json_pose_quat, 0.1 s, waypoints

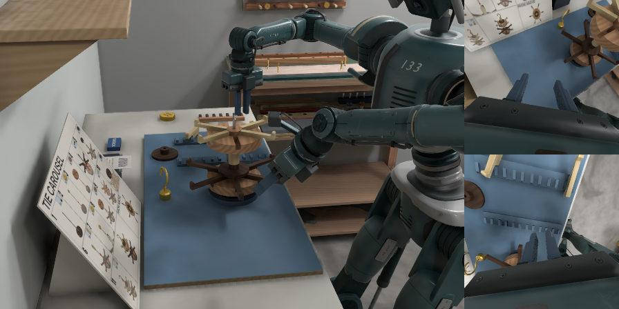R 372 -381 158, 0 0 -100, -95 -30 0, 17. L 446 113 196, 43 -47 -78, -74 -67 -1, 52. Base. Camera 759 1068 756, -22 -87 -44, -97 24 1
{"right": {"position": [0.372, -0.381, 0.158], "rotation": [0.000, 0.807, -0.591, -0.001], "gripper": 0.017}, "left": {"position": [0.446, 0.113, 0.196], "rotation": [0.134, 0.860, -0.384, 0.307], "gripper": 0.052}, "base": [0.000, 0.000, 0.000]}

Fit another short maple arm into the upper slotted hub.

{"right": {"position": [0.321, -0.456, 0.113], "rotation": [-0.001, 0.717, -0.697, -0.002]}, "left": {"position": [0.446, 0.112, 0.196], "rotation": [0.133, 0.860, -0.386, 0.307]}}
